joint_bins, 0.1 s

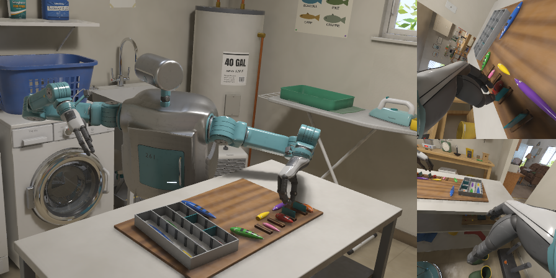R joints 109 71 -60 126 111 -69 39, 439 -171 151, -24 41 -88, 87 50 0, 96, tips 15 -12 123, 21 106 124, 4 106 125. L joints 146 110 -101 109 96 -76 -35, 438 535 74, 20 19 -96, -85 52 -7, 13, tips 15 -33 124, 24 -60 125, 6 -60 125. Torso joints 134. Base. Camera 1762 556 674, -93 -21 -31, -25 97 7

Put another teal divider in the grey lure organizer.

128 128 128 128 128 128 128 255 128 128 128 128 128 128 128 128 128 127 129 126 128 127 130 127 33 128 128 128 128 128 128 128 128 128 128 128 128 128
